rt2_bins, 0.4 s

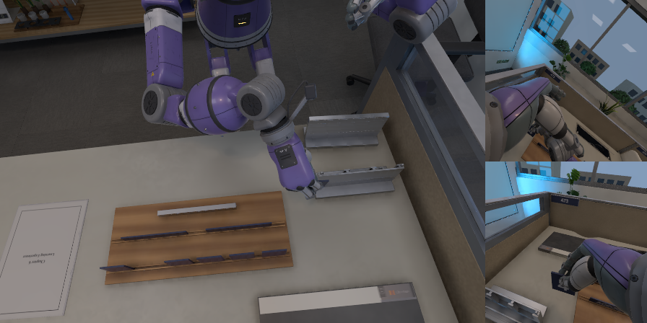R 620 37 179, 5 44 -90, 99 -12 0, 0, tips 15 39 124, 24 54 125, 6 53 125, -10 42 56. L 473 45 506, 41 -85 -34, -89 -45 7, 96, tips 15 12 123, 21 -106 124, 4 -106 125, -13 -107 122. Base. Camera 831 -124 729, -47 4 -88, 20 98 -7

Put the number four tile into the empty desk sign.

0 116 202 130 125 128 128 255 128 128 128 128 128 128 128 128 128 128 128 128 128 128 128 128 128 128 0 128 128 128 128 128 128 128 128 128 128 128 128 128 128 128
